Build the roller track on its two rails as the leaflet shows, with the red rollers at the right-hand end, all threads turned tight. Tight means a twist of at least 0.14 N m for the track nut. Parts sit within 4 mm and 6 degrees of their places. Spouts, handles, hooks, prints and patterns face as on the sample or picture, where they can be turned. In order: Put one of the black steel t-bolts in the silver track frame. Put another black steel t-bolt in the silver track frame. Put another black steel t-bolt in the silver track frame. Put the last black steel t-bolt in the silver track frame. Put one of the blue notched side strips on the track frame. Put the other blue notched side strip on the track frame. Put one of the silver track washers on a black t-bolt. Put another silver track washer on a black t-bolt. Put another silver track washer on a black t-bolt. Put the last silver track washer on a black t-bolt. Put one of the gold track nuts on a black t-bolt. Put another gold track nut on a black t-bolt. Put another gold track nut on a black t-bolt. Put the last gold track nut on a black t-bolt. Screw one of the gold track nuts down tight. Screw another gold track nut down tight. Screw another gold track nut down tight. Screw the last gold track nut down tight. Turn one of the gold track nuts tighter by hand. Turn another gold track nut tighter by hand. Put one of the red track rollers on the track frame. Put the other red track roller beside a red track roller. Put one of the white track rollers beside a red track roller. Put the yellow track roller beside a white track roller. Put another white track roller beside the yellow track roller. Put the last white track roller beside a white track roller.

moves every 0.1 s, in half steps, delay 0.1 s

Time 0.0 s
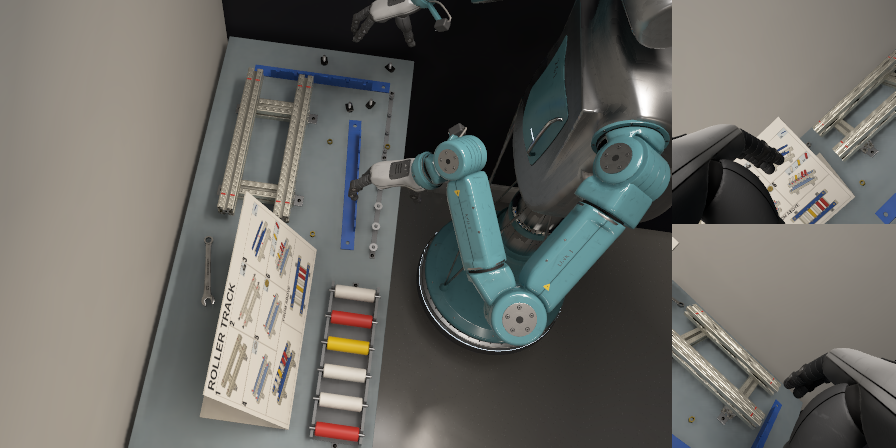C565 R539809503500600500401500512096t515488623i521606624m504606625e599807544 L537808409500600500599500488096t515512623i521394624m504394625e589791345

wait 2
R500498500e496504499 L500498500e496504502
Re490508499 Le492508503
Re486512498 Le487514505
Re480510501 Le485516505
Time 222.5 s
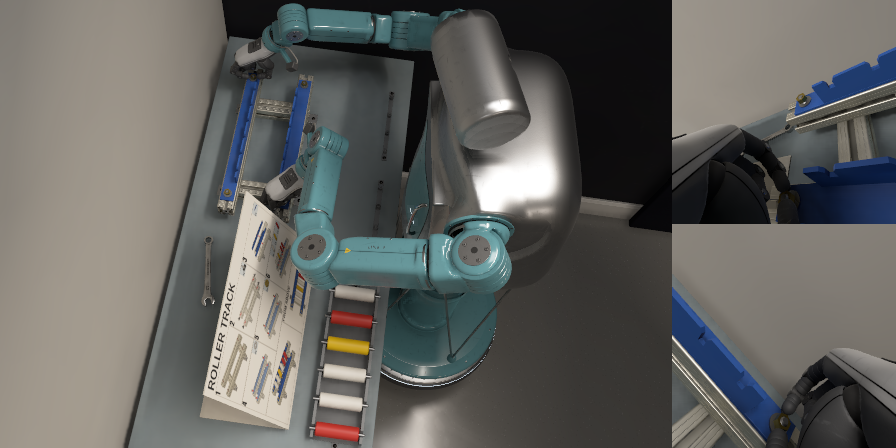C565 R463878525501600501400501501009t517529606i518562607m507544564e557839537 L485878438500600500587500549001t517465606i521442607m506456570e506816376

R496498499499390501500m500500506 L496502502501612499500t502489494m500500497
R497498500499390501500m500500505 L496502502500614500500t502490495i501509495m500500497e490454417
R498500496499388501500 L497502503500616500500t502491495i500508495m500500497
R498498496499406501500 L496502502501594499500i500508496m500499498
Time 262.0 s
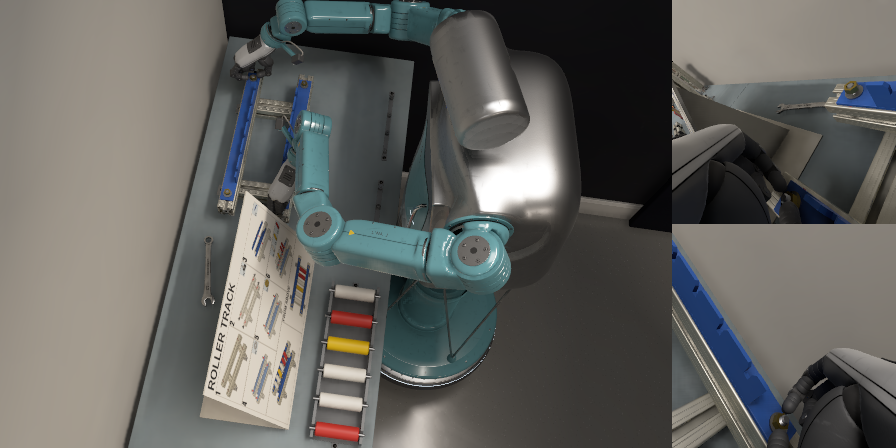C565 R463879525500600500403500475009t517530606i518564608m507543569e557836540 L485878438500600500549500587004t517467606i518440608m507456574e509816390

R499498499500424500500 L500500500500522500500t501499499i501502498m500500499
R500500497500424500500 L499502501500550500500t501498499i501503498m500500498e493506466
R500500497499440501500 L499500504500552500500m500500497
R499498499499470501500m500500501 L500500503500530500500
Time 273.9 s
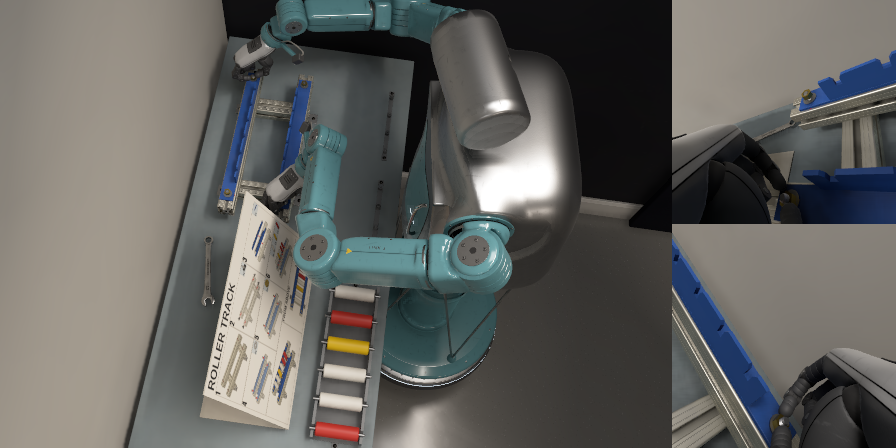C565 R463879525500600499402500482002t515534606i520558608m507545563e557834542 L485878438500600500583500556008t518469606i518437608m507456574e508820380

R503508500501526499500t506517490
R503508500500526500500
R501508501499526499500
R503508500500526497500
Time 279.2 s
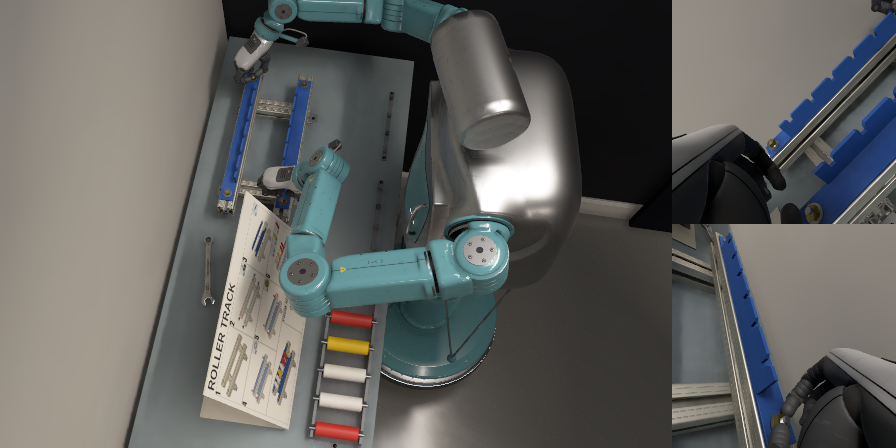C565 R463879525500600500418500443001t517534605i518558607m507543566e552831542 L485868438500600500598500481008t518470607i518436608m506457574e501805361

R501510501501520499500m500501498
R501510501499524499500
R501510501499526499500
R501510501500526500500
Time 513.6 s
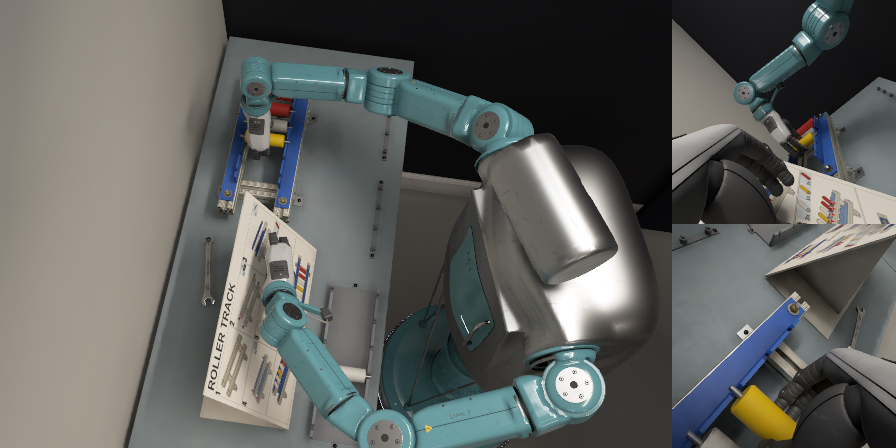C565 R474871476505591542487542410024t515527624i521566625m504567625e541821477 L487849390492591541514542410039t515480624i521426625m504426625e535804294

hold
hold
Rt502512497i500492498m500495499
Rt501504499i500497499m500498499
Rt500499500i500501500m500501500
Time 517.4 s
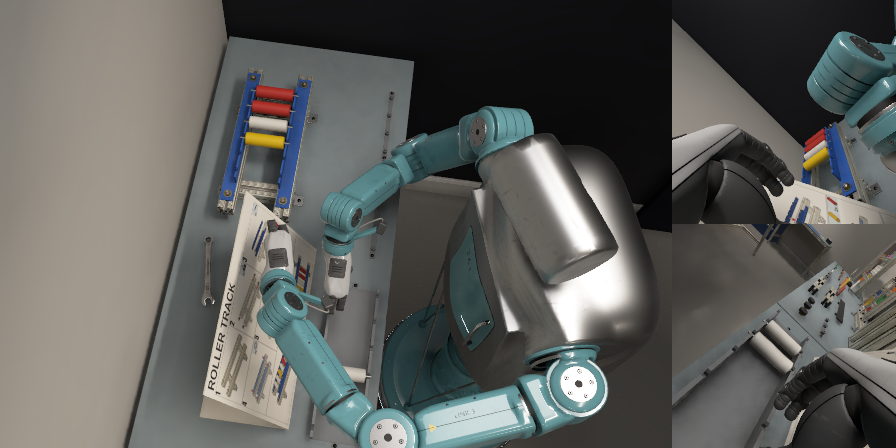C565 R518874378500600501487501401038t515520624i521574625m504574625e560852454 L487834390492591541514542410039t515480624i521426625m504426625e534794292

R507520381486500503500e501518419
R506518385486500503500e491508434
R503516394486498503500e474494454
R500514418489498503500e468488473
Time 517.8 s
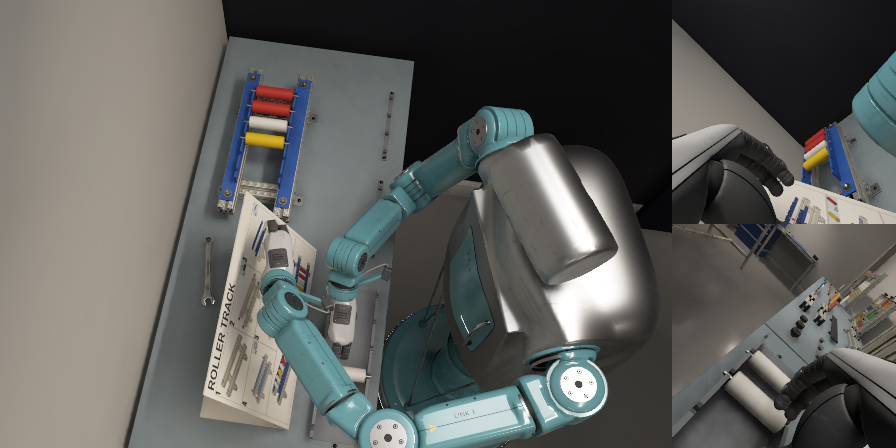C565 R520878353499600491487491401038t515520624i521574625m504574625e560855438 L487834390492591541514542410039t515480624i521426625m504426625e534794292

R499510445492500500500e474488484
R499506472e486492495
R500502492
hold
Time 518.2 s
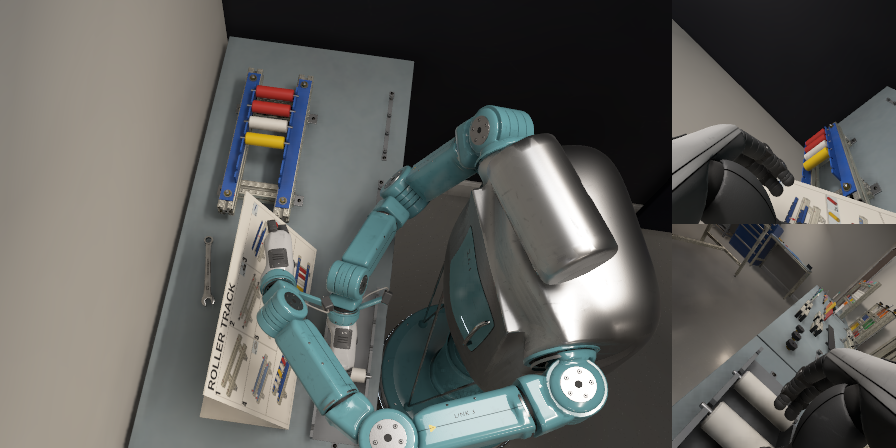C565 R520879342499599487488487402038t515520624i521574625m504574625e554853433 L487834390492591541514542410039t515480624i521426625m504426625e534794292

hold
hold
hold
R506518500
R511534500
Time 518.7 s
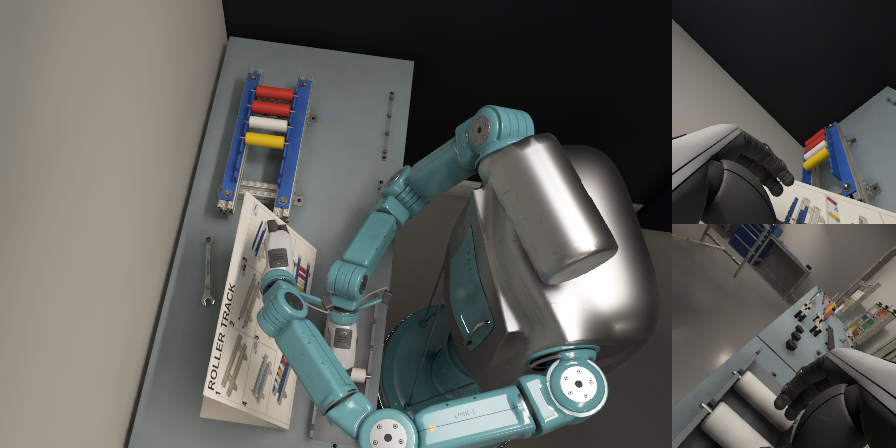C565 R520880342498599486488486402038t515520624i521574625m504574625e554853434 L487834390492591541514542410039t515480624i521426625m504426625e534794292

R511538500
R506536500
R503532500
R500530500
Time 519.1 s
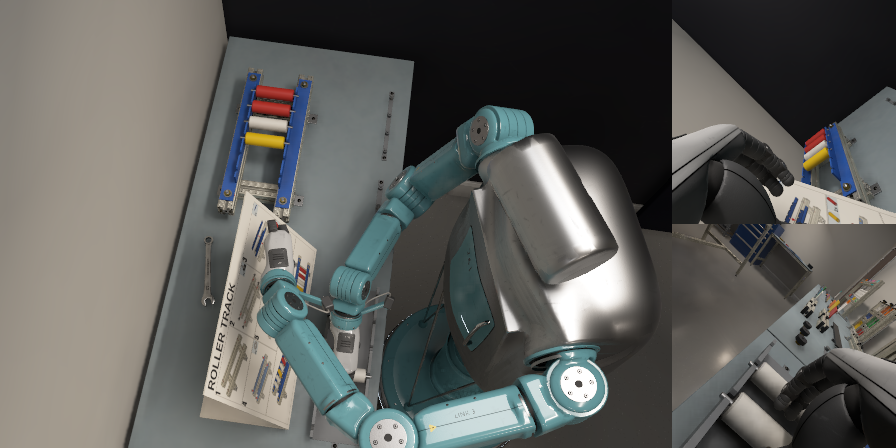C565 R522888342498599487488487402038t515520624i521574625m504574625e557854434 L487834390492591541514542410039t515480624i521426625m504426625e534794292

R500518500
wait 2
R500500500
Rt500502500i500498500m500498500
Rt500504500i500496500m500496500
Rm500496500
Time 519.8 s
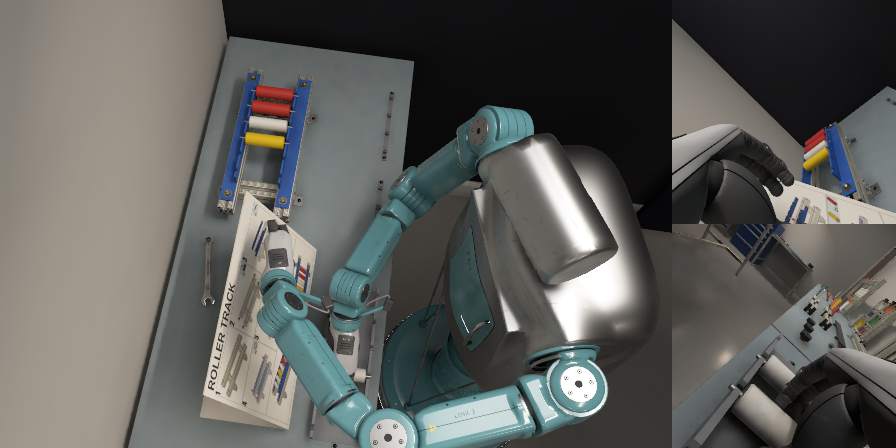C565 R522891342498599487488486402038t515521624i521573625m504573625e558855434 L487834390492591541514542410039t515480624i521426625m504426625e534794292

Rt500504500i500496500m500496500
Rt500503500i500497500m500496500
Rt500503500i500497500m500496500
Rt500503500i500496500m500501500
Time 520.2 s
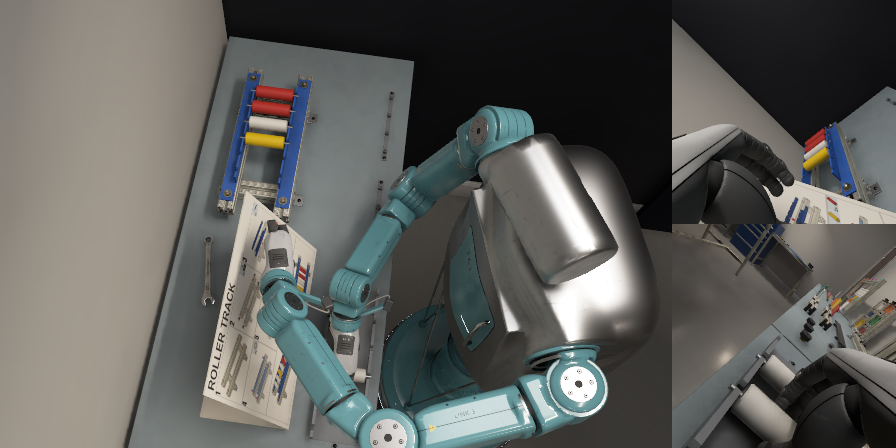C565 R522891342498599487488486402028t515525624i521568625m504568625e558855434 L487834390492591541514542410039t515480624i521426625m504426625e534794292

Rt500501500i500499500m500499500
Rt501508498i500496499m500497499
Rt501515496i500492497m500494498
R500496500t501517495i500490497m500494498 L501498496
R500472500t501517495i500489497m500493498 L503492479
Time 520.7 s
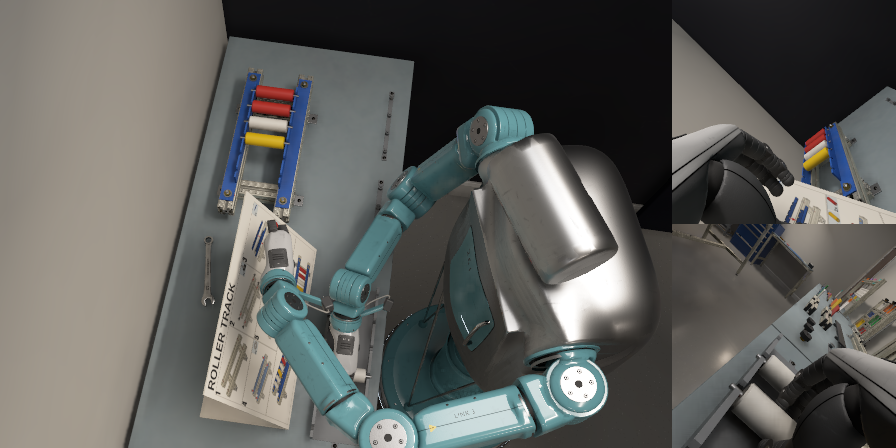C565 R522891342499599487488486402025t515527624i521567625m504567625e558855434 L487834390492591541514542410039t515480624i521426625m504426625e534794292

R500448506 L505482456
R497440538504500501500e469482539 L509474432
R496446575508500500500e466474569 L511470420
R494458606513500498500 L509474432
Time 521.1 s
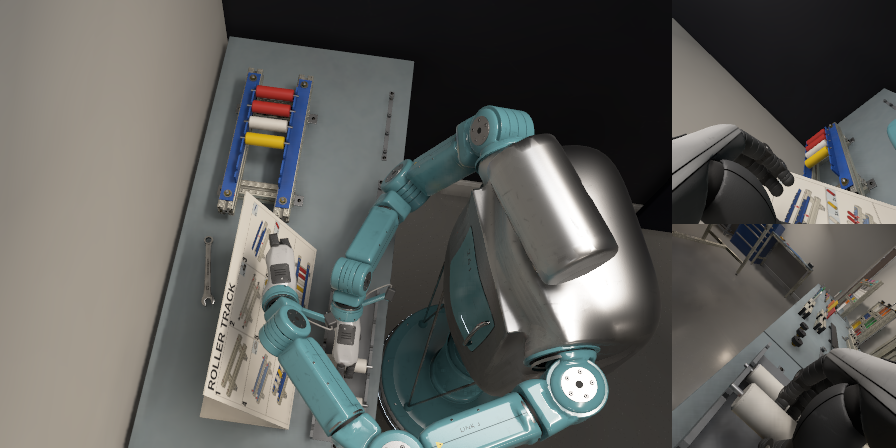C565 R522881348498599489488488401024t515528624i521567625m504567625e555853438 L488830379492591541514542410039t515480624i521426625m504426625e537793284

R493464619514500497500 L507482452e517488461
R489468624517500497500 L505492474
R485468625517500497500
R480468624517500497500
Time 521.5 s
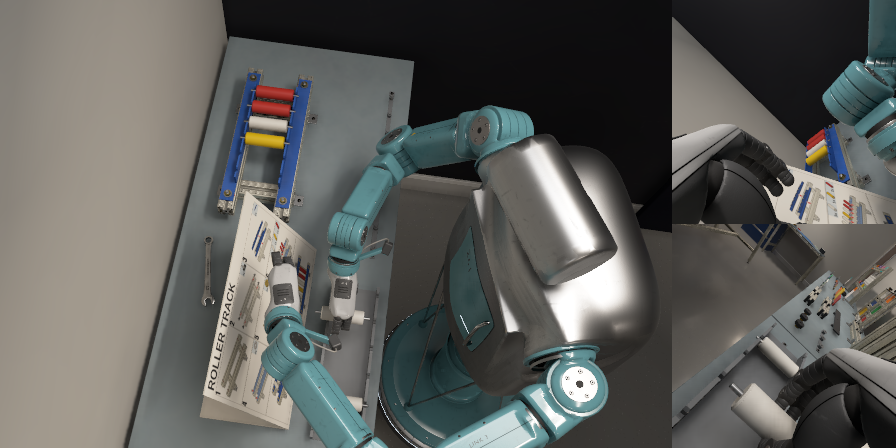C565 R520873373499600499487499401024t515528624i521567625m504567625e552847456 L490826370492591541514542410039t515480624i521426625m504426625e541790275

R476468623517498497500
R469468621517498497500
R465468620515500498500 L499500499
R460468619515500498500
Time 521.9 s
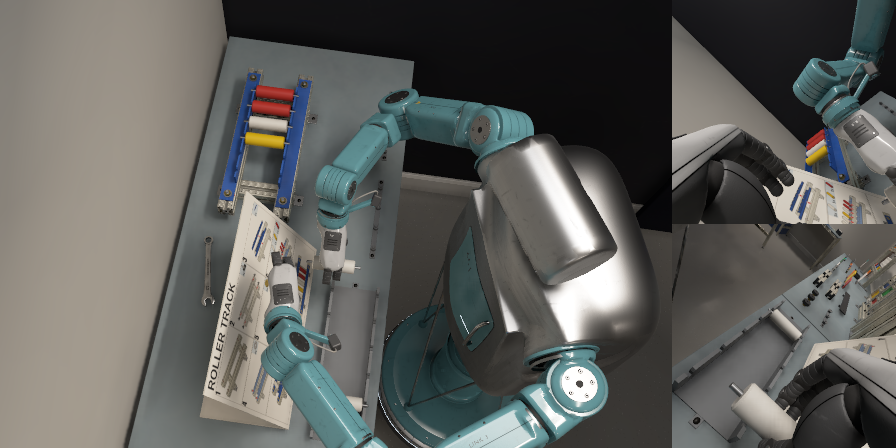C565 R514866399501599510488510401024t515528624i521567625m504567625e551836473 L490826370492591541514542410039t515480624i521426625m504426625e541790275

R453468615517500497500
R445476612517500497500
R439486610517500497500
R432494609515500498500
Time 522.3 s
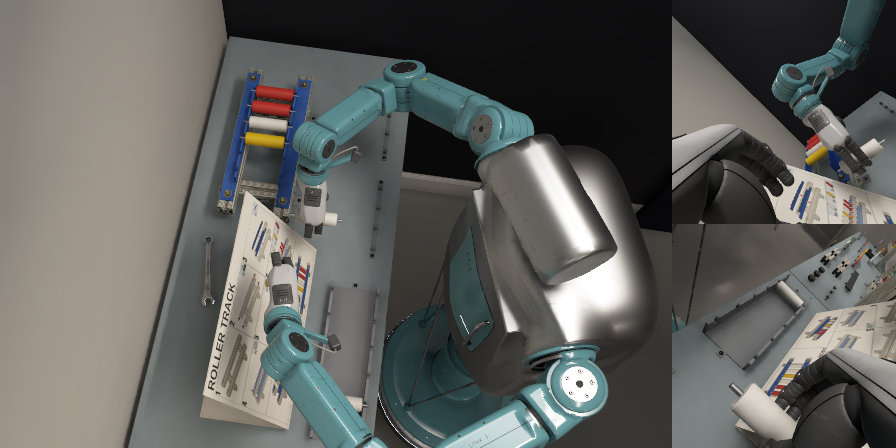C565 R503861424503598522488522403024t515528624i521567625m504567625e552825484 L489826370492591541514542410039t515480624i521426625m504426625e541790275

R427496605517498499500
R424498602518498498500
R422500599518500498500
R421508593517500499500
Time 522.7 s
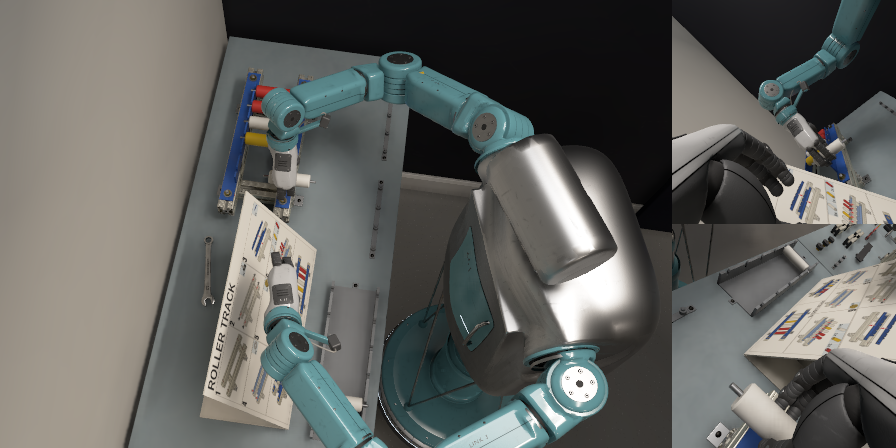C565 R487860447504594533490533406024t515528624i521567625m504567625e547819485 L489826370492591541514542410039t515480624i521426625m504426625e541790275

R427518585514500499500
R444526563511498500500
R463530540508498500500
R482520519
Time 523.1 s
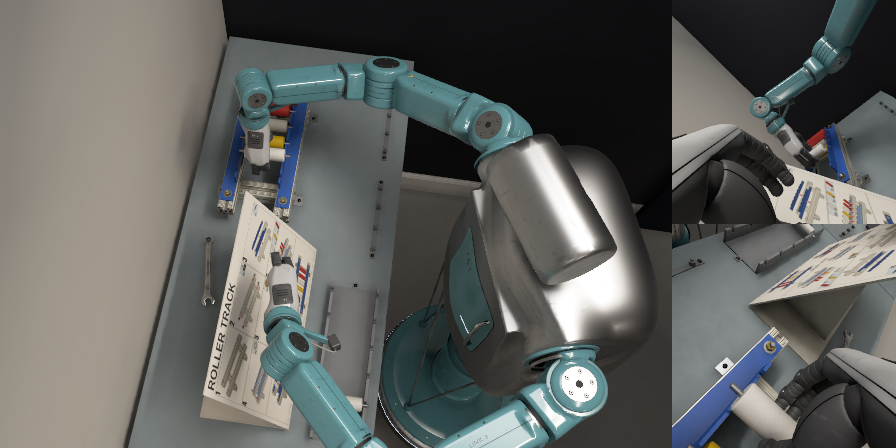C565 R474863463505591540491541409024t515528624i521567625m504567625e539816479 L489826370492591541514542410039t515480624i521426625m504426625e541790275

hold
hold
R500500497501500501500
hold
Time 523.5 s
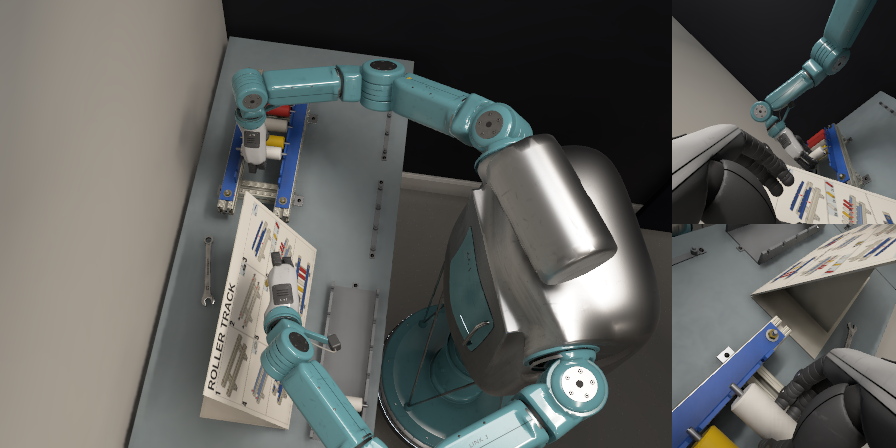C565 R472865464505591542491542410024t515528624i521567625m504567625e538816478 L490826370492591541514542410039t515480624i521426625m504426625e541790275

R500502500
R500512500502500504500
R500522500500500508500
R501524501
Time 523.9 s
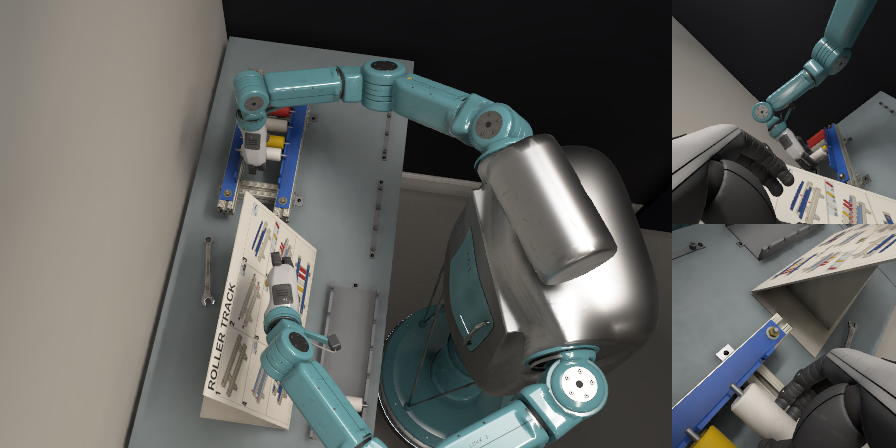C565 R472866464503590543490543410024t515528624i521567625m504567625e538816478 L489826370492591541514542410039t515480624i521426625m504426625e541790275

R500520503500500503500
R500518500
R500516500
R500510500
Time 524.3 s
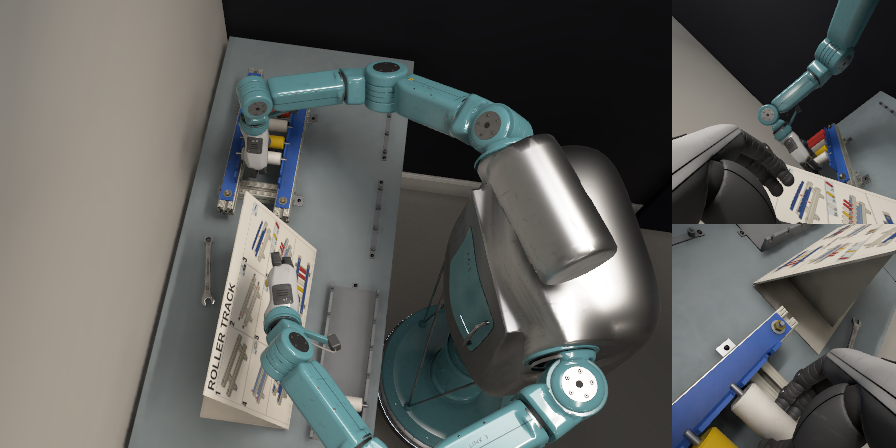C565 R472871464501590543489542410024t515528624i521567625m504567625e540818479 L489826370492591541514542410039t515480624i521426625m504426625e541790275

hold
hold
Rt501512497i499492498m500495498
Rt500504499i500497499m500498499
Rt500499500i500501500m500501500
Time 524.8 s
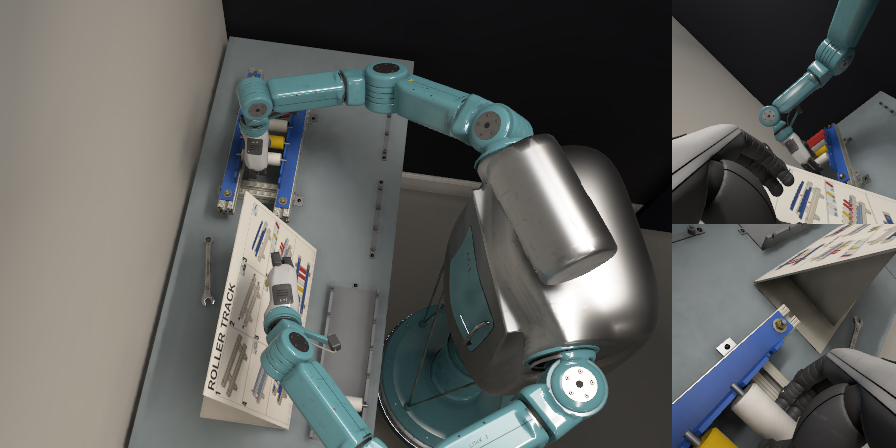C565 R472872464501590543489542410024t515527624i521567625m504567625e540819478 L489826370492591541514542410039t515480624i521426625m504426625e541790275

Rt500499500
Rt500499500i500502500m500502500
Rt500498500i500503500m500503500
Rt500496500i500504500m500504500
hold
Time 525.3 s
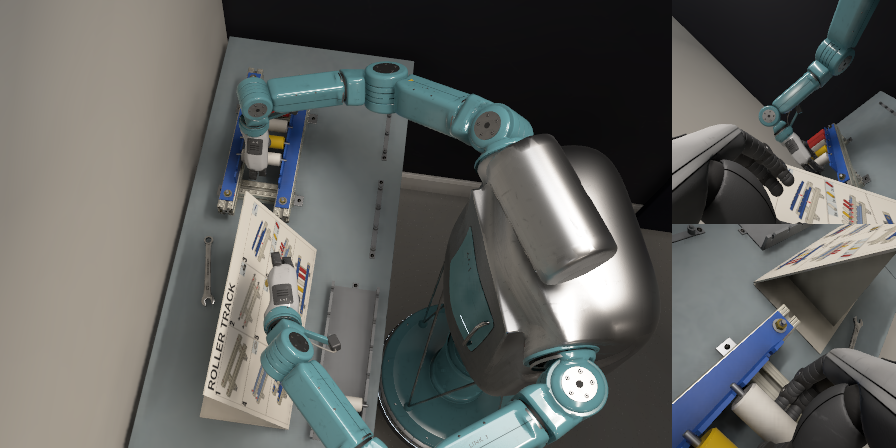C565 R472872464501590543489542410030t515524624i521570625m504570625e540819478 L489826370492591541514542410039t515480624i521426625m504426625e541790275

Rm500503500
Rt500498500i500502500
hold
R500496497
R500490494
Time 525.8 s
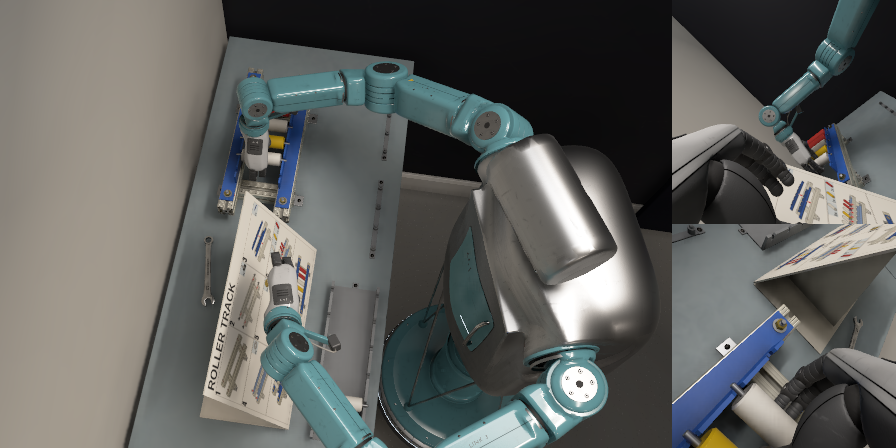C565 R472872464501590543489542410037t515521624i521573625m504574625e540819478 L489826370492591541514542410039t515480624i521426625m504426625e541790275

R500482492
R498476490
R499468486
R501464482
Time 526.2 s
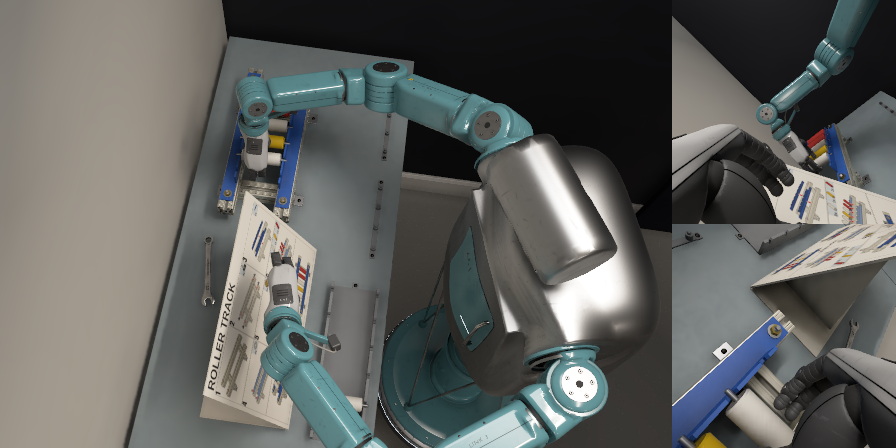C565 R472869463501590543489542410038t515521624i521574625m504574625e539818479 L489826370492591541514542410039t515480624i521426625m504426625e541790275

R512468473497500500500
R525472461494500500500
R545470443493500499500
R554462427490500499500
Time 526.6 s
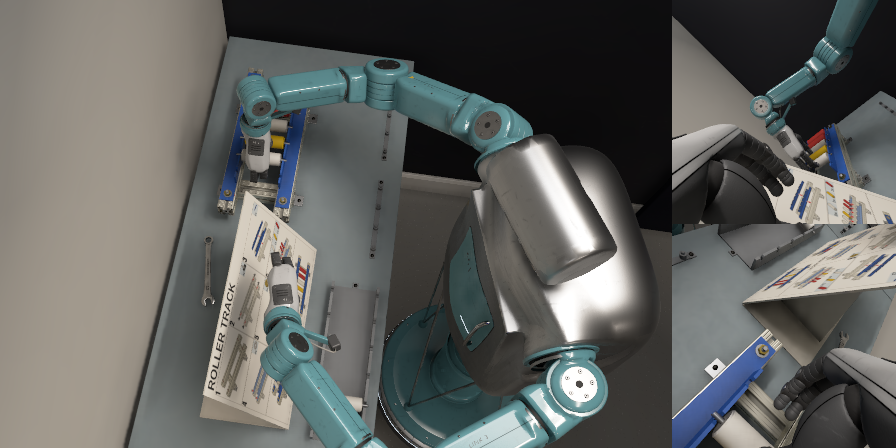C565 R475862457500591541489541409038t515521624i521574625m504574625e540817480 L489826370492591541514542410039t515480624i521426625m504426625e541790275

R561458417487500499500
R565462410486500501500
R564486404486500501500
R561510402486500501500
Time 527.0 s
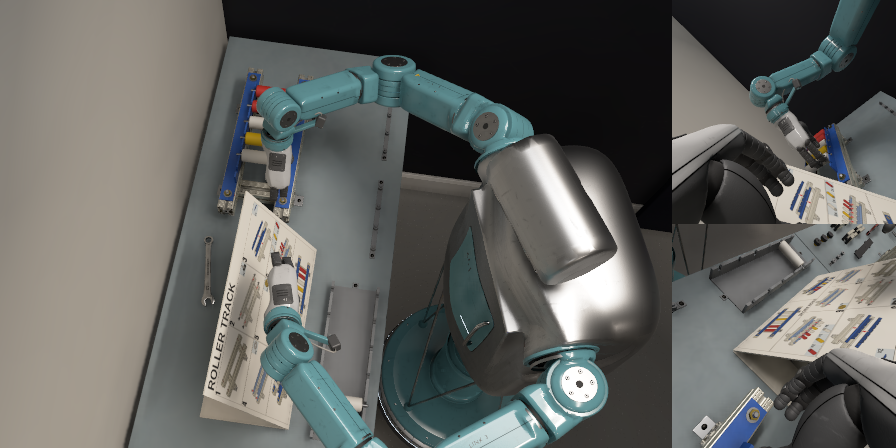C565 R487854440500594534489533406038t515521624i521574625m504574625e544818483 L489826370492591541514542410039t515480624i521426625m504426625e541790275

R559524399484500499500
R556528396484500499500
R551528395484500499500
R547528394486500501500
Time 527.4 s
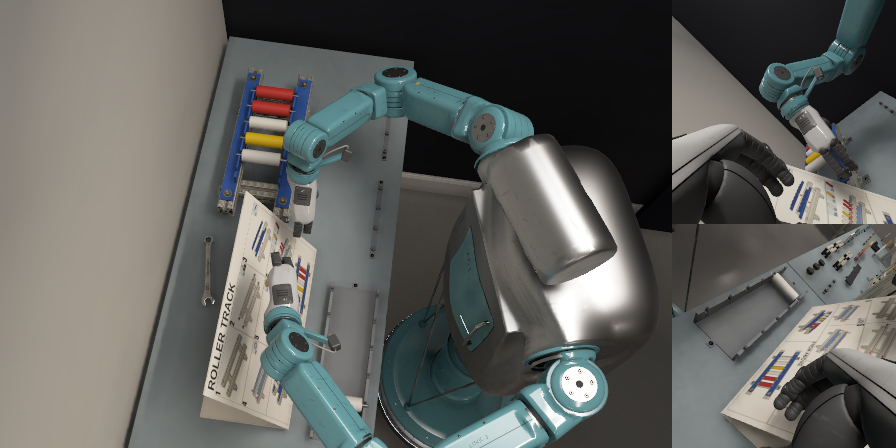C565 R499857421500597525489525404038t515521624i521574625m504574625e546826479 L489826370492591541514542410039t515480624i521426625m504426625e541790275

R543528392486500501500
R538528391486500501500
R533528388486500501500
R528528387486500501500
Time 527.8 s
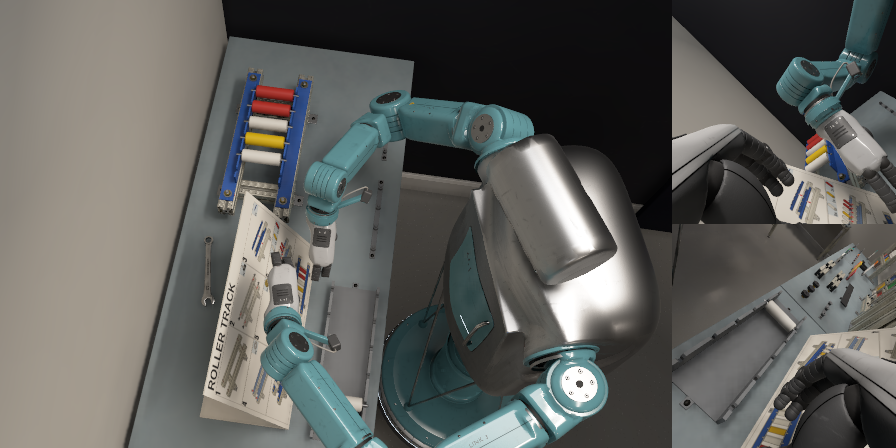C565 R510864395499599514488514402038t515521624i521574625m504574625e546835469 L489826370492591541514542410039t515480624i521426625m504426625e541790275

R523528387486500501500
R520528387485500502500
R516528386485500502500
R511528385486500501500
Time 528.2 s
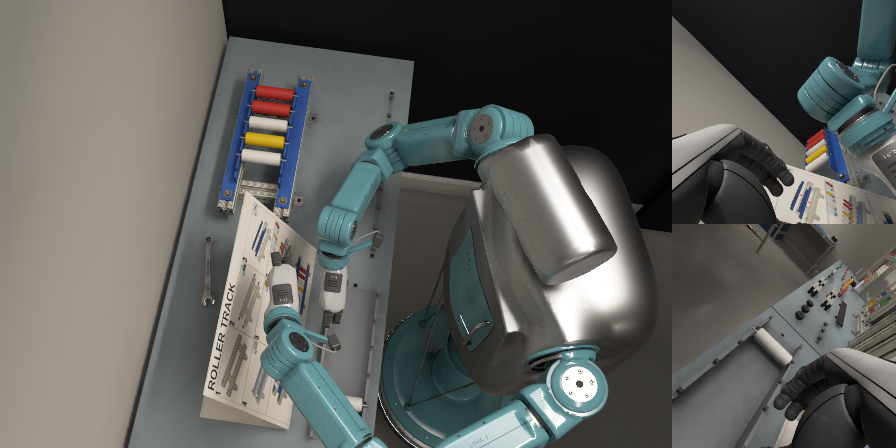C565 R516870370499600504488504401038t515521624i521574625m504574625e545843453 L489826370492591541514542410039t515480624i521426625m504426625e541790275

R506528385486500501500
R504526387485500502500
R503526391486500503500
R502524401487500502500
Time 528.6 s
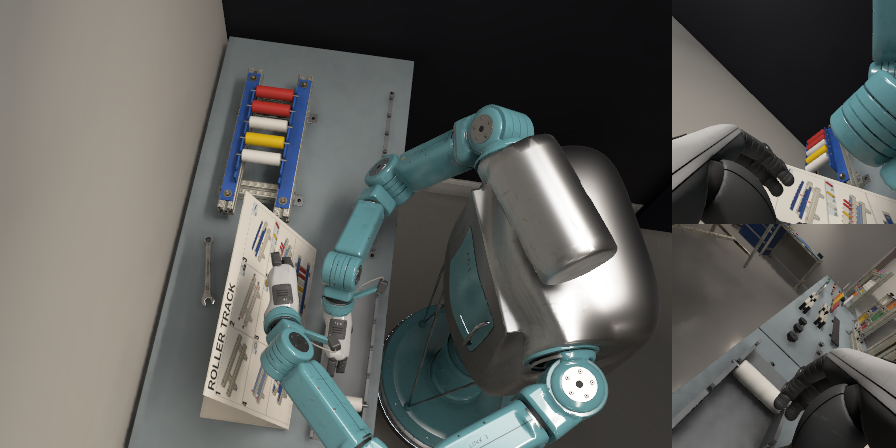C565 R518875345499600494488494401038t515521624i521574625m504574625e545848435 L489826370492591541514542410039t515480624i521426625m504426625e541790275

R500518424490500502500
R498512449493500502500
R499508475
hold
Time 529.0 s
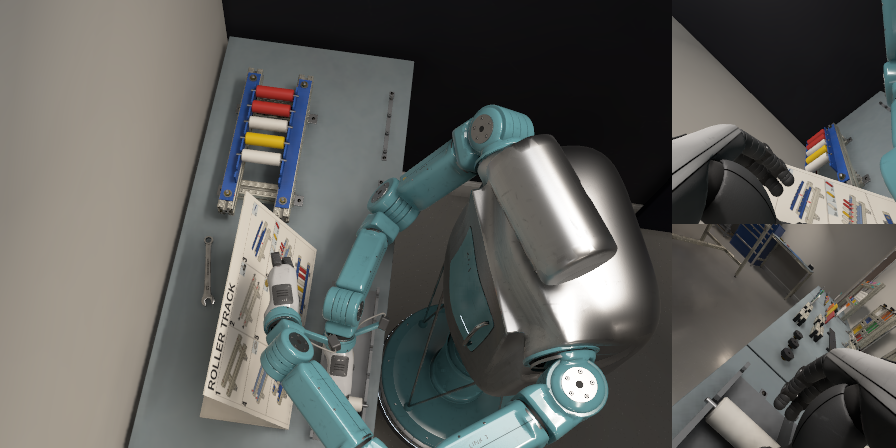C565 R518879328498599487489487402038t515521624i521574625m504574625e547848423 L489826370492591541514542410039t515480624i521426625m504426625e541790275

hold
R499500501
R500502500
R506516500500502500500
R510532501
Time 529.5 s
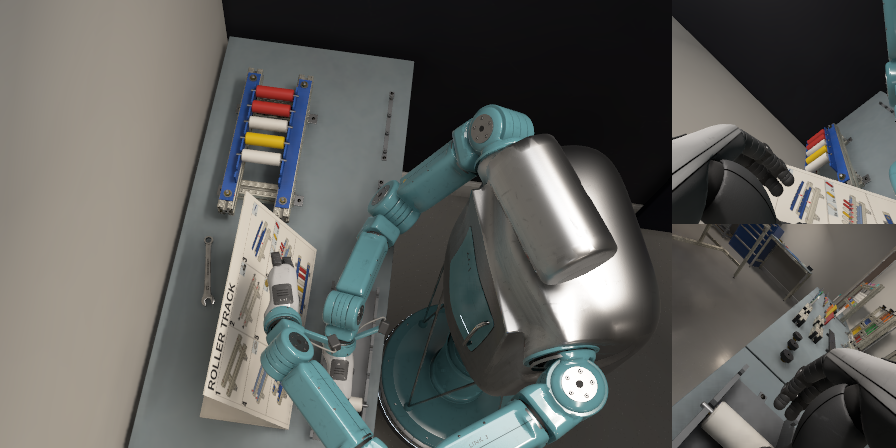C565 R518880327498599486489486402038t515521624i521574625m504574625e547848422 L489826370492591541514542410039t515480624i521426625m504426625e541790275

R508538500500502500500
R503534500
R503532500
R501530501
